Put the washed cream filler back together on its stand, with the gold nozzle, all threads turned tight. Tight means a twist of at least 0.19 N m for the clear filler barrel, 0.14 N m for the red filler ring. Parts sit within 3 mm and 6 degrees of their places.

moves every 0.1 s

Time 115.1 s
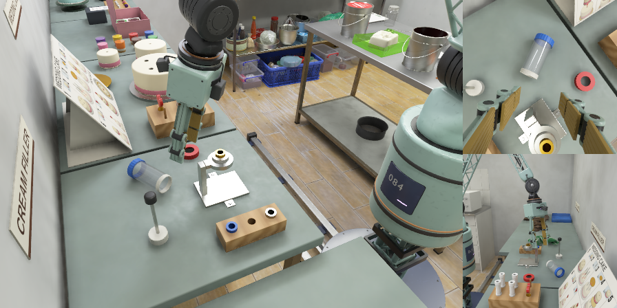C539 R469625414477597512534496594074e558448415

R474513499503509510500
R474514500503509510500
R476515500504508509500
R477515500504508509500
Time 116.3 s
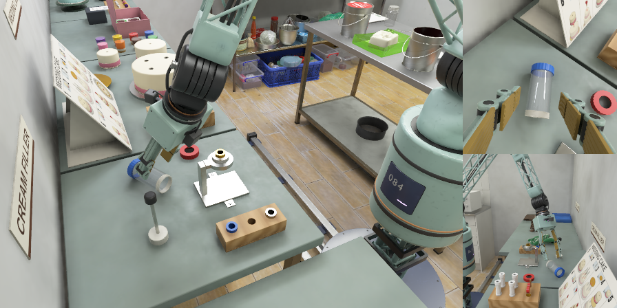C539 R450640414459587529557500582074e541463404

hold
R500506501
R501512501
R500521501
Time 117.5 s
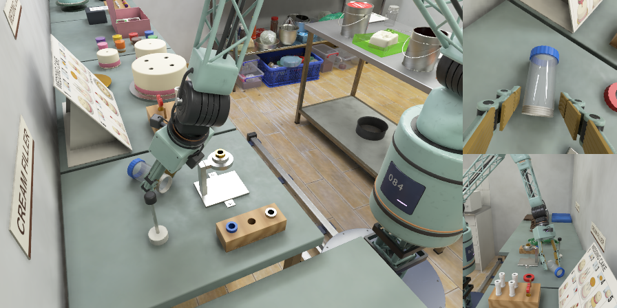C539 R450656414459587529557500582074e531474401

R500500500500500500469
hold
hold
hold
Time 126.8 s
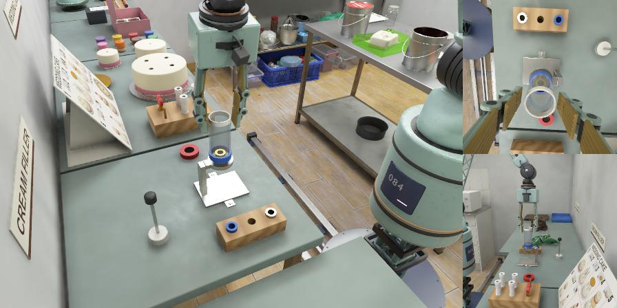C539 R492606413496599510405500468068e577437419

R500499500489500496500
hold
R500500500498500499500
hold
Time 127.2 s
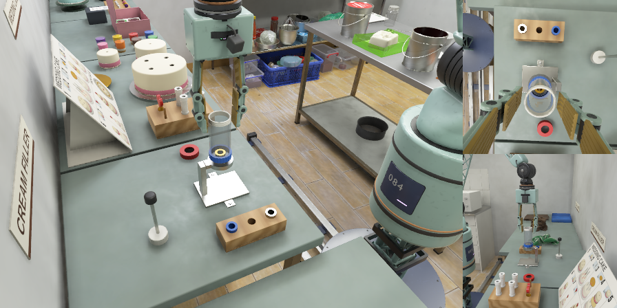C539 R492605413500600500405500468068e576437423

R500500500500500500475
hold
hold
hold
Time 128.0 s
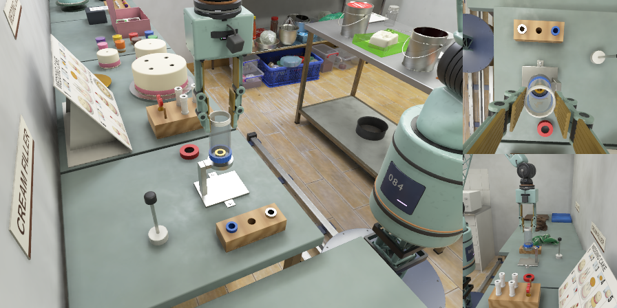C539 R492605413500600500405500469052e576437423

R501500500500533500500
R501500500500540500500
R501500500500542500500
R501500500499543500500
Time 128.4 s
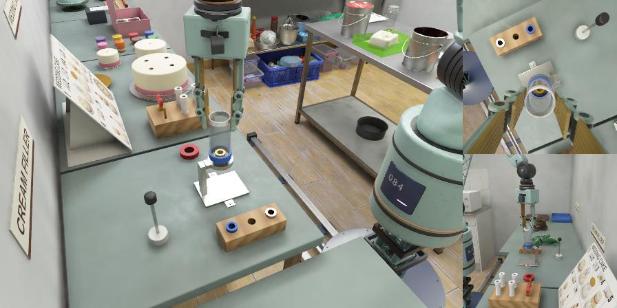C539 R492605413500600500402500521052e576437423

R501500500499543500500
R501500500499542500500
R501500500500542499500
R501500500500542499500
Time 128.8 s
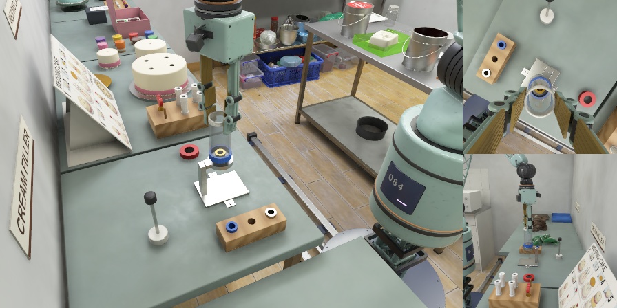C539 R492605413499600500432500574052e576437423

R501500500499542500500
R501500500499542499500
R501500500499542499500
R501500500499542499500
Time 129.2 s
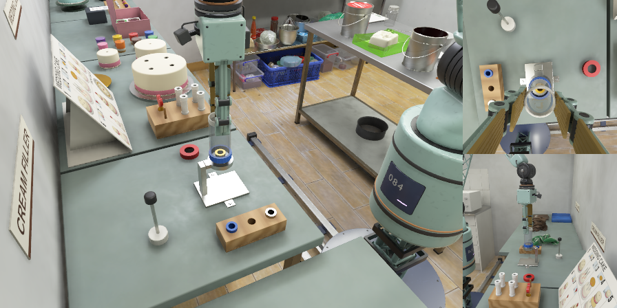C539 R492605413499600500487500599052e576437423

R501500500499542499500
R501500500499542499500
R501500500499541500500
R501500500499541500500
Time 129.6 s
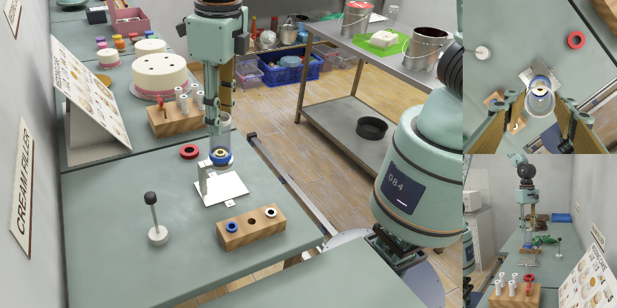C539 R492605413499600501546500589052e576437422

R501500500499541500500
R501500500498542500500
R501500500498542500500
R501500500499542500500
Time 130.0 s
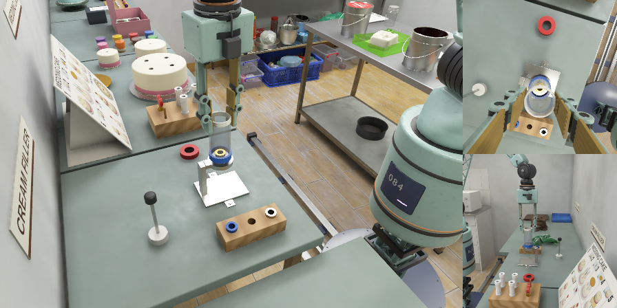C539 R492605413500600500588500547052e575438422

R501500500499542500500
R501500500499541500500
R501500500499541500500
R501500500499542500500
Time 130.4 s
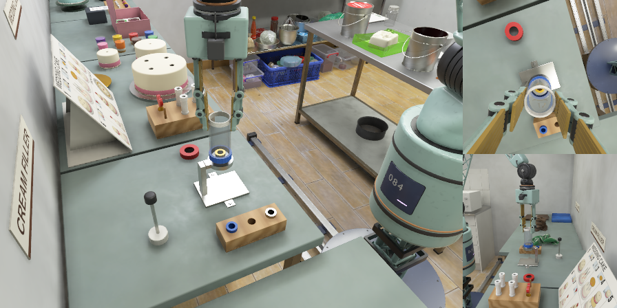C539 R492605413500600500599500488052e575438423

R501501500499542500500
R501501500500542500500
R501501500500541500500
R501501500500541500500
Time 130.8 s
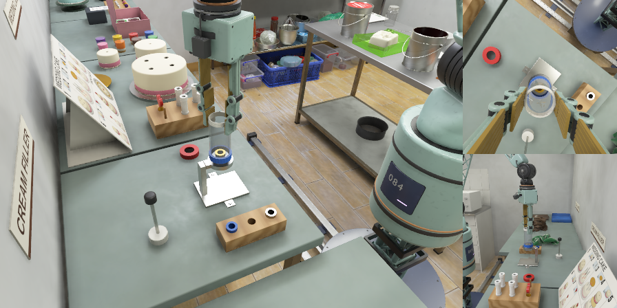C539 R492606413500600500575500434052e575438423

R501501500500542500500
R501501500500540500513
R501500500500526500500
R501500500500511500500
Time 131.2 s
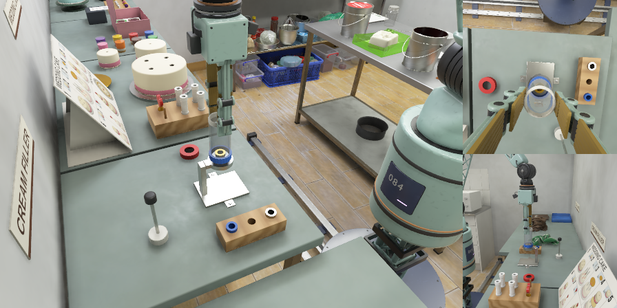C539 R492606413500600500531500405059e575438423

R500500500
R499500500500498500500
R499500500500484500500
R500500500500468500500
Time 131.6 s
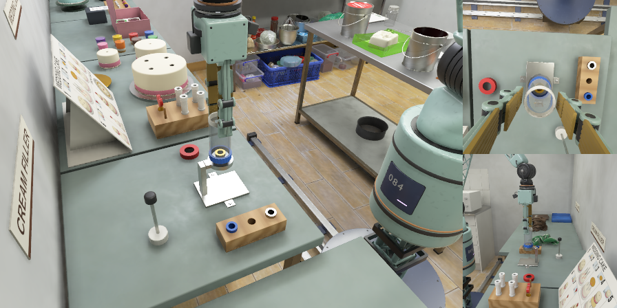C539 R492606413500600500537500407065e575438423

R500500500500459500500
R500500500500458500500
R500500500500458500500
R500500500500458500500
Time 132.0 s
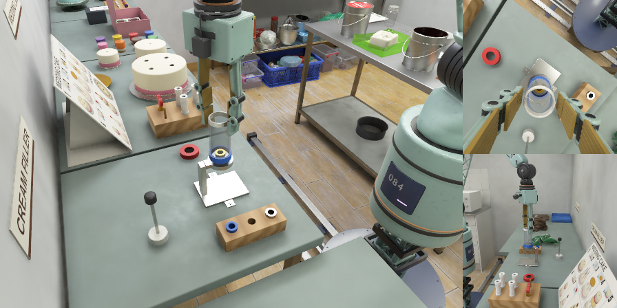C539 R492606413500600500583500445065e575438423

R500500500500458500500
R500500500500458501500
R500500500500458501500
R500500500500458500500
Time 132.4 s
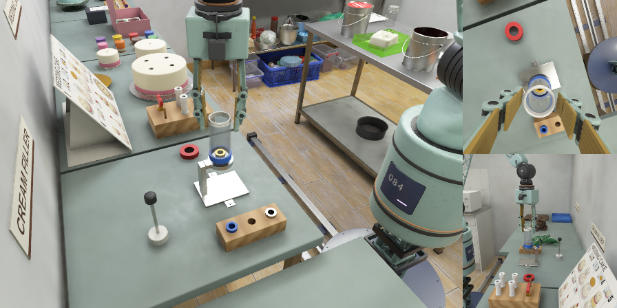C539 R492606413499600500600501503065e576437423

R500500500500459500500
R500501500500459500500
R500500500500458500500
R499500500500458500500
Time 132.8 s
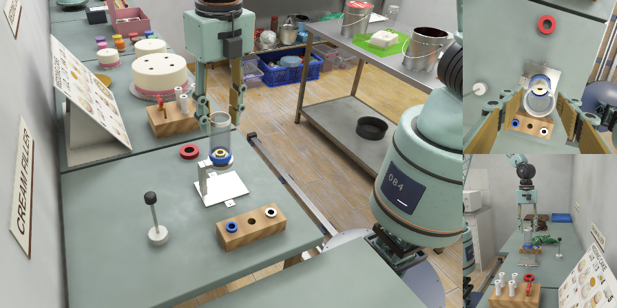C539 R492606413500600499580501560065e576438423

R500500500501458500500
R501500501501458500500
R500500500500458500500
R500500500500458500500
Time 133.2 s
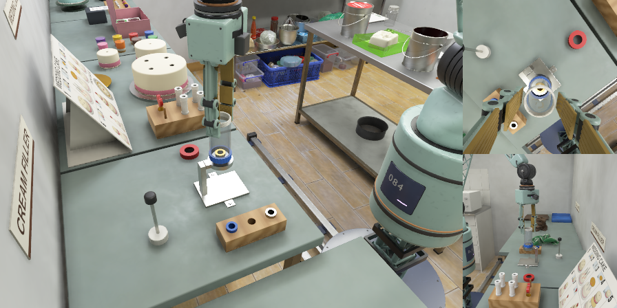C539 R492606413500600500531500595065e575438423

R500500500500458500500
R500500500500458500500
R500500500500458500500
R500500500500459501500
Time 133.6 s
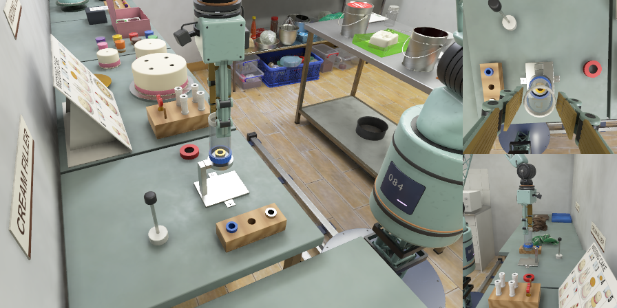C539 R492606413500600500470500595065e575438423

R500500500500459501500
R500500500500458500500
R500500500500458500500
R500500500500458500500
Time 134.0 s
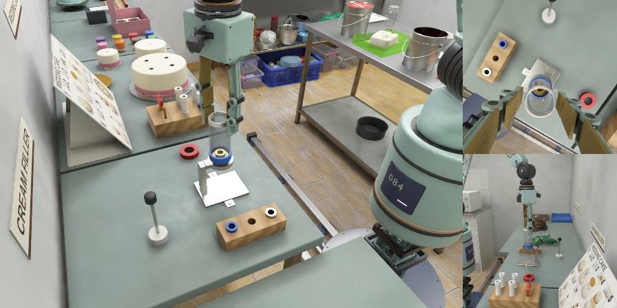C539 R492606413500600499421500561065e575438423

R500500501500458500500
R500500500501458500500
R500500500501458501500
R501499500500458501500
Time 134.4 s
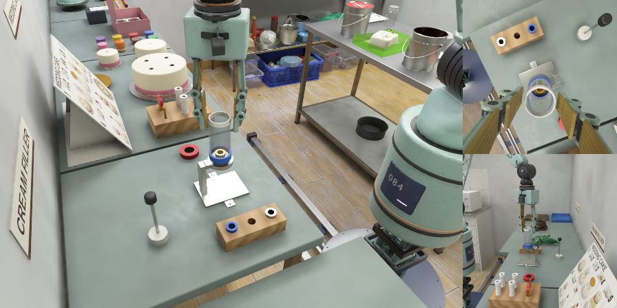C539 R492606413500600500400500504065e576438423

R500500500500459500500
R499501500500459500500
R500500499500467500500
R500500500500483500500
